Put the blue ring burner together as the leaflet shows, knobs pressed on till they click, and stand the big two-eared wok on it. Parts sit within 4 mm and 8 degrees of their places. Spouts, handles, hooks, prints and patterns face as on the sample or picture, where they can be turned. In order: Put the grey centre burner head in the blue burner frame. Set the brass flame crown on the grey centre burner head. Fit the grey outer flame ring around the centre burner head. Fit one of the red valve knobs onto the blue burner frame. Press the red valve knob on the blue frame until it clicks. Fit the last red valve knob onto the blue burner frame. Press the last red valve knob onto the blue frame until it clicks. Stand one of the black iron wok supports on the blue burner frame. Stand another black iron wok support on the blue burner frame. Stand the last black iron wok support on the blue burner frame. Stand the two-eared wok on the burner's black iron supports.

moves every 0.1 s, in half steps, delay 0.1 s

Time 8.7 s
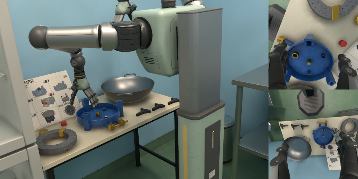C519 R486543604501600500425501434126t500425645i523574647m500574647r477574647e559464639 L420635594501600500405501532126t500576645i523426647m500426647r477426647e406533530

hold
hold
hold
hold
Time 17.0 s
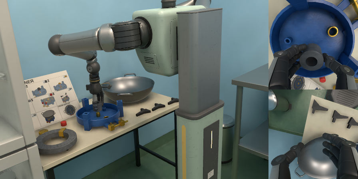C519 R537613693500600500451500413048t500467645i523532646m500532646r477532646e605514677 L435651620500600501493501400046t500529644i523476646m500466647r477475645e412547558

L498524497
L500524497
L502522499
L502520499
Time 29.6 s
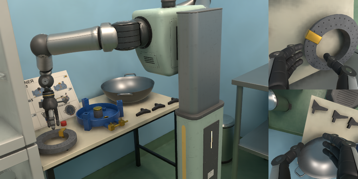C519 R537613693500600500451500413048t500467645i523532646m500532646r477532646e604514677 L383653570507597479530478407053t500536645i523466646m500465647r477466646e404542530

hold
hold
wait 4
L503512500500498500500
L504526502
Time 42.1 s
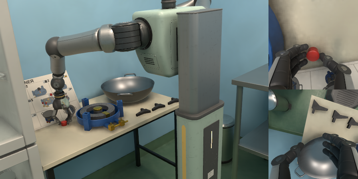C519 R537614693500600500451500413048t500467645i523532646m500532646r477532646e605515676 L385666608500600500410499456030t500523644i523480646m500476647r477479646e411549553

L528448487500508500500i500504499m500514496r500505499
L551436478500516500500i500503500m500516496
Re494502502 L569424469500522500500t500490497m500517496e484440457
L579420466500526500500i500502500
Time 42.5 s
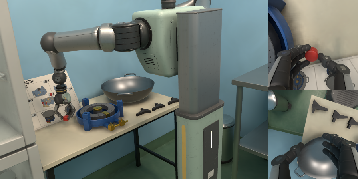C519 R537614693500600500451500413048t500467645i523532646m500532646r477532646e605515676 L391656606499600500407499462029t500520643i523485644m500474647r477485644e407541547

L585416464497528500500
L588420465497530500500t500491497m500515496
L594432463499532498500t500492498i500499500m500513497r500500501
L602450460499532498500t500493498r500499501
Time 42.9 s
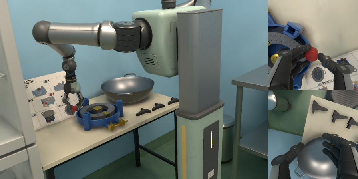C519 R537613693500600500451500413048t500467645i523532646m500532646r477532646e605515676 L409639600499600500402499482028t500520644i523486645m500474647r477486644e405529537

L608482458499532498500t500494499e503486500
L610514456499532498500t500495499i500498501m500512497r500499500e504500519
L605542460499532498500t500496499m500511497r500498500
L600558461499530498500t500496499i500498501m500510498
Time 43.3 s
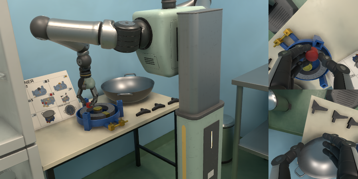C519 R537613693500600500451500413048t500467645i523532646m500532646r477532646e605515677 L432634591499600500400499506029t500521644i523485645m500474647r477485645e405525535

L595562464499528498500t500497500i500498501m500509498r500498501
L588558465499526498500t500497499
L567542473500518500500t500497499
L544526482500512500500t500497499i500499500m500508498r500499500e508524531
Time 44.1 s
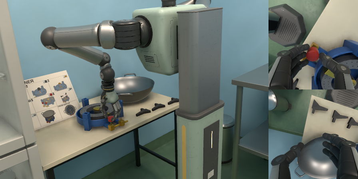C519 R537614693500600500451500413048t500467645i523532646m500532646r477532646e604514677 L459651582499600498406499533030t500523645i523481646m500476647r477482646e408538550

Lt500489497i500504499m500511497r500503499
L497504500498500497500i500503499
L494508502496500495500t500491497m500510497
L494516502496500495500t500494498m500509497r500500501
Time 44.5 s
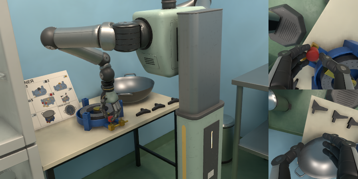C519 R537613693500600500451500413048t500467645i523532646m500532646r477532646e605515676 L459651582500600498406501533029t500522645i523484645m500476647r477484645e408538549

L496522501t500496499i500499501m500509498r500499501
L500522500t500497499i500498501m500509498r500498501
L502520499m500508498
Lt500497499i500498500r500498500
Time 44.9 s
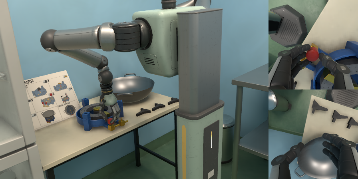C519 R537613693500600500451500413048t500467645i523532646m500532646r477532646e605515676 L458656582502600496406503533030t500522645i523483646m500475647r477483646e408541549

L500502497
Lm500509498
Lt500494499i500501500m500510498r500501500
Lm500508498
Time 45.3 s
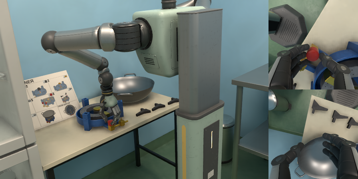C519 R537613693500600500451500413048t500467645i523532646m500532646r477532646e605515676 L458657582502600496406503533030t500523645i523482646m500476647r477481646e408542549

L499498498500502500500t500498500m500502500
L500498500500504500500t500501500i500499500m500499500r500499500
Li500498500m500499500r500498500
L500498497t500501499i500497500m500499499r500497500
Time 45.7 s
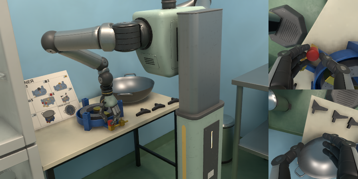C519 R537613693500600500451500413048t500467645i523532646m500532646r477532646e605515676 L458657583502600496406503534031t500524646i523483646m500475648r477482646e408542549

Lt500501499
Lt500503500i500496500m500497500r500496500
Lt500507500i500492500m500494500r500492500
L502498499t500508500i500490500m500493500r500490500
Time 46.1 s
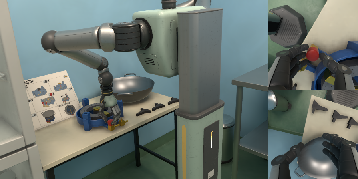C519 R537613693500600500451500413048t500467645i523532646m500532646r477532646e605515676 L458657582502600496406503535034t500525645i523479646m500473647r477479646e408542549

L502486499t500506500m500496500
L503476498m500500499
L517476490503498500500m500501500
L530484483504498502500m500501500
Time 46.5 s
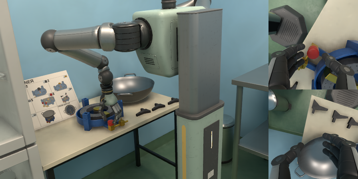C519 R537613693500600500451500413048t500467645i523532646m500532646r477532646e605515676 L458654583502600496406503535046t500532645i523470646m500468647r477470646e408540549

L537496483505498504500
L535506484504498502500e508510524
L523518488503498500500
L509526496
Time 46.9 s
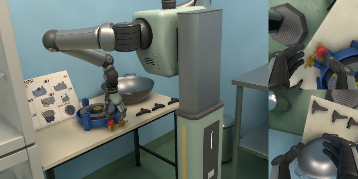C519 R537613693500600500451500413048t500467645i523532646m500532646r477532646e605515676 L465653580500600499406501533046t500533645i523470646m500469647r477469646e409541552

L506534495
L506538495t500498501
L505538494
L504536495t500497502
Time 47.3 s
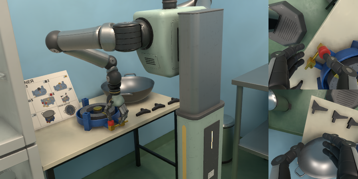C519 R537613693500600500451500413048t500467645i523532646m500532646r477532646e604515677 L466655579496600502405496532048t500535643i523470646m500469647r477469646e411543555

Lt500496503
hold
L505532494
L504518495t500497504
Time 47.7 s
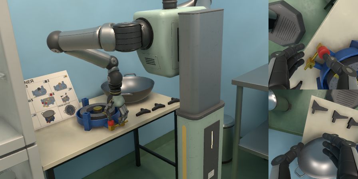C519 R537614693500600500451500413048t500467645i523532646m500532646r477532646e604515677 L466655579494600502406493532047t500534643i523470646m500469647r477469646e411543557

L499504496t500496504
L486494501
L472490506
L464500509t500500501
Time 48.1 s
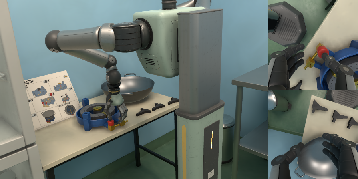C519 R537614693500600500451500413048t500467645i523532646m500532646r477532646e604515676 L465654580497600500405497533043t500530646i523470646m500469647r477469646e410542554

L467512509t500492500i500501501m500502500r500501501
L481526504t500492499i500504501m500506500r500504501
L494528502t500493498i500508500m500509500r500508500e495536484
L500520500i500505500m500505500r500505500
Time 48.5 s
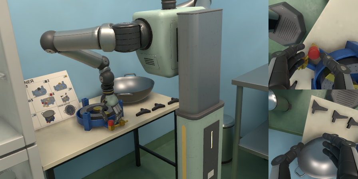C519 R537613693500600500451500413048t500467645i523532646m500532646r477532646e605515676 L458656582500600500405500532037t500526647i523470647m500471647r477470647e408542548

Li500506500m500505500r500506500
Lt500496499i500501500m500501500r500501500
Lt500493498i500501499m500503499r500501499
hold
hold
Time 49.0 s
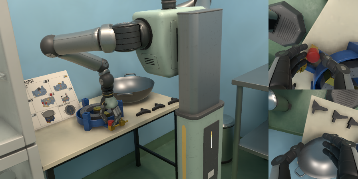C519 R537613693500600500451500413048t500467645i523532646m500532646r477532646e605515676 L458659582500600500405500532030t500524646i523477646m500476647r477477646e408546546

L502492496
L502486496
hold
L503492498
hold
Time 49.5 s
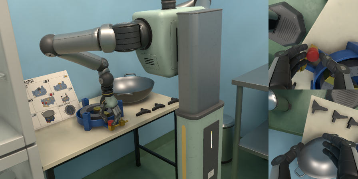C519 R537613693500600500451500413048t500467645i523532646m500532646r477532646e605515676 L458657582500600500405500532030t500523646i523477646m500476647r477477646e407545546

hold
L503496498500502500500t500495498
L503496498500504500500t500498500m500501500
Lt500501500m500499500
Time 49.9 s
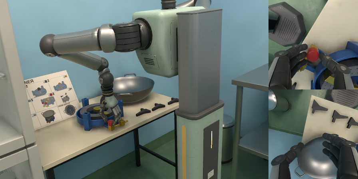C519 R537613693500600500451500413048t500467645i523532646m500532646r477532646e605515676 L458657582500600499406500533031t500524646i523477646m500476647r477477646e407545546

Li500499500r500499500
Lt500501500i500498500m500498500r500498500
Li500498500r500498500
Lt500502499i500496500m500496500r500496500
Lt500508499i500493500m500494500r500493500
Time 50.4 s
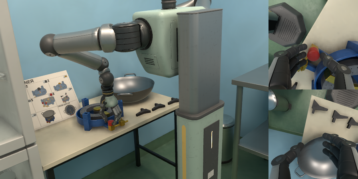C519 R537613693500600500451500413048t500467645i523532646m500532646r477532646e605515676 L458657582500600499406501534035t500526646i523476646m500474647r477475646e407545546

Lt500509499
Lt500505500i500496501m500498500
Lr500499501
L500490497
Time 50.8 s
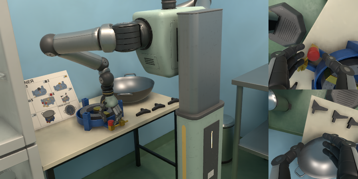C519 R537613693500600500451500413048t500467645i523532646m500532646r477532646e605515676 L458657582500600499406501534047t500533645i523469646m500469647r477469646e407545546

L500478497
L500464497
L499456498501500502500
L499462498
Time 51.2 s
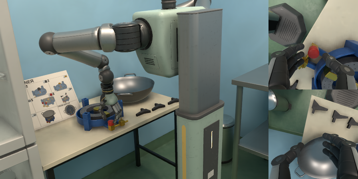C519 R537613693500600500451500413048t500467645i523532646m500532646r477532646e605515676 L458652582500600499406501534047t500533645i523469647m500469647r477469647e407542545

L500474497
L502486499
hold
hold
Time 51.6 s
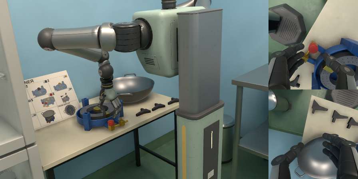C519 R537613693500600500451500413048t500467645i523532646m500532646r477532646e605515676 L458646582500600500406500534047t500533645i523469647m500469647r477469647e407538545

hold
hold
hold
L500500497
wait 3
B501499504
B502494516
L499500498 B504487533
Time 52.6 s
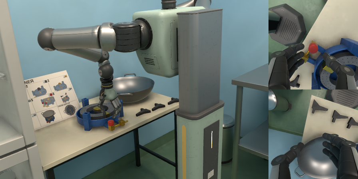C519 R537613693500600500452500413048t500467645i523532646m500532646r477532646e604515677 L458646582500600500406500534047t500533645i523469647m500469647r477469647e407538544

B507480549
B509476559
B510474565
B509474566
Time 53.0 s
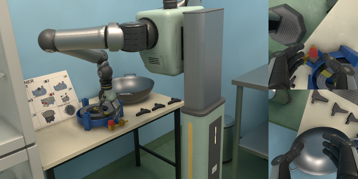C519 R520613697500600500464500407048t500467645i523532646m500532646r477532646e590515691 L457647576500600500402500521047t500533645i523469647m500469647r477469647e412538533

B509476562
B508479554
B506485540
B503491524
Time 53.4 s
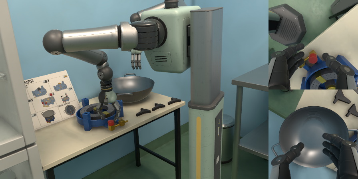C519 R498614701500600500482500402048t500467645i523532646m500532646r477532646e567515706 L458647570500600500400500502047t500533645i523469647m500469647r477469647e421538518

hold
hold
hold
hold
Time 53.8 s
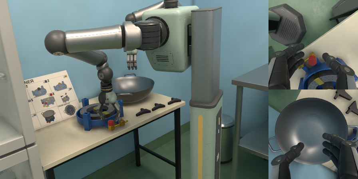C519 R492613700500600500486500401048t500467645i523532646m500532646r477532646e562515709 L458647568500600500400500498047t500533645i523469647m500469647r477469647e424538515

hold
R486504494498508501500 L490492494500510500500
R467508484496520499500 L480484487500522500500
R440514471491538498500 L460474476500538500500
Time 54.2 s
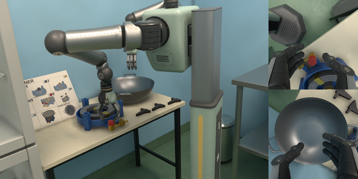C519 R491614700500600499483499401048t500467645i523532646m500532646r477532646e560515709 L458646568500600500400500501047t500533645i523469647m500469647r477469647e424538514

R414522459489552497500 L443464468500554500500
R398528453487560497500 L434456462498566501500
R394530453485562498500 L429454461498570501500e519460435
R396530454483564498500 L429452461498572501500e522462438
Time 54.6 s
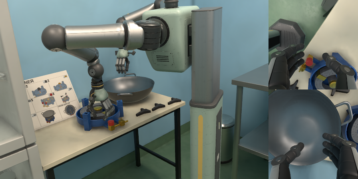C519 R474619692500600491450493414048t500467645i523532646m500532646r477532646e543518706 L446639562500600500408500538047t500533645i523469647m500469647r477469647e426531501

R396530454483564498500 L429452461498572501500e523466442
R398532453485564498500 L432452463498572501500e522472452
R398534455485564498500 L430452463498572501500e520476461
R398544455484566496500 L427452462498574499500e520478466
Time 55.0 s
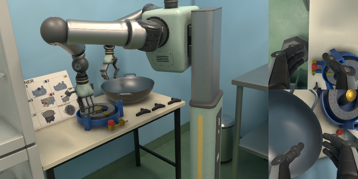C519 R451626681496598480416486448048t500467645i523532646m500532646r477532646e524526700 L430628554500600500440500580047t500533645i523469647m500469647r477469647e432524488

R401554459484566494500 L429452461498572499500e517482472
R411566462481564493500 L432454465498568501500e514482482
R418572467481562491500 L440458469498562501500e509482489
R427580470481560491500 L456468477498548501500e505486496
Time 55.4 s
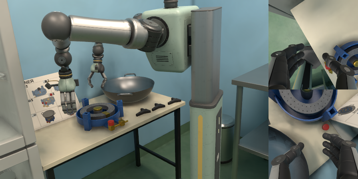C519 R429638671490595471401488496048t500467645i523532646m500532646r477532646e507540689 L415618545501600500489500599047t500533645i523469647m500469647r477469647e436519480

R437580474483556490500e436578404 L473478487498530501500
R456560483486542494500e448562411 L490488492498514501500
R471534491493526496500e465544425
R489514499498512499500e481524455 L504498501
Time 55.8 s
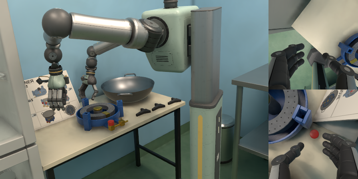C519 R415655665485592463407499536048t500467645i523532646m500532646r477532646e494556670 L407614541501600500514500599047t500533645i523469647m500469647r477469647e437517479

Re493512481
hold
hold
hold
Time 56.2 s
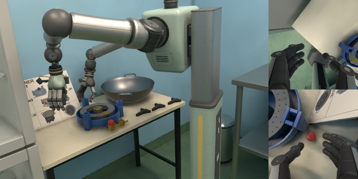C519 R413657664484591463409500541048t500467645i523532646m500532646r477532646e492559665 L407614541500600500514500599047t500533645i523469647m500469647r477469647e437517479

hold
R508496498
R510494497
L505496503
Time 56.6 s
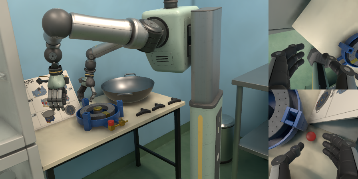C519 R413657664483591463409500541048t500467645i523532646m500532646r477532646e492558666 L407614541500600500514500599047t500533645i523469647m500469647r477469647e437517479

hold
L502498501
hold
R508500498
R508512490
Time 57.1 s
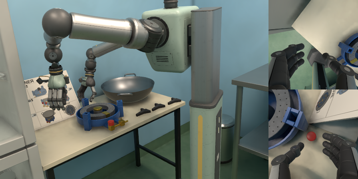C519 R413656664483591463409500541048t500467645i523532646m500532646r477532646e493558667 L407614542500600500514500599047t500533645i523469647m500469647r477469647e437517480

R507524481
R504532478
R500536479t500502500i500499500m500499500r500499500
R499536482t500505500i500495500m500495500r500495500
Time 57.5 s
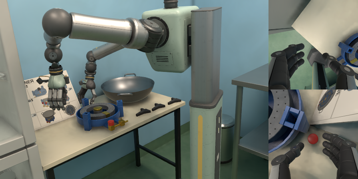C519 R413661661484591463409500541048t500467645i523532646m500532646r477532646e492561665 L408614542500600499514500599047t500533645i523469647m500469647r477469647e437517480

R498530486t500508500i500492500m500492500r500492500
R502514493t500510500i500489500m500489500r500489500
R507504496t500504499i500499500m500499500r500499500
R510504497498502501500t500510497i500496499m500496499r500495499
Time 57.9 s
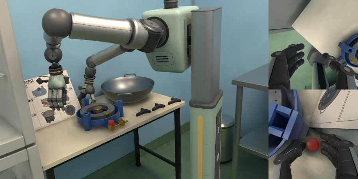C519 R412667659483591463409499540034t500473645i523525646m500525646r477526646e490567656 L407613542500600500514500599047t500533645i523469647m500469647r477469647e437517480

Rt500515495i500494498m500493498r500492499
Rt500515495i500492498m500491498r500491499
R512500497t500512496m500489497
R513488503t500511497i500496500m500485497
